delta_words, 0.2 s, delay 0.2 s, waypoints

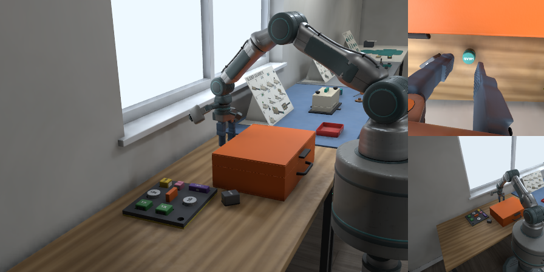R 61 593 1633, -1 100 0, -69 0 -72, 45. Base. Camera 685, -1 32 95, 100 3 0

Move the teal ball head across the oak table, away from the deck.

R right 2 down 52 away 1 ccw 1 B500500500
